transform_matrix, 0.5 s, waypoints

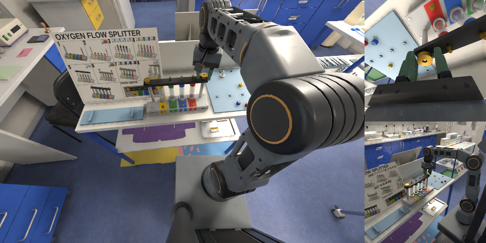R 432 71 167, 0 0 -100, 22 98 0, 34. Base. Camera 8 166 495, 52 -1 -86, -1 -100 0
matrix: -0.977 0.215 -0.005 0.432 0.215 0.977 0.000 0.071 0.005 -0.001 -1.000 0.167; gripper: 0.034
base: 0.000 0.000 0.000

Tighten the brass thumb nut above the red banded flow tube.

matrix: -0.997 0.080 0.003 0.432 0.080 0.997 -0.001 0.071 -0.003 0.000 -1.000 0.167; gripper: 0.021
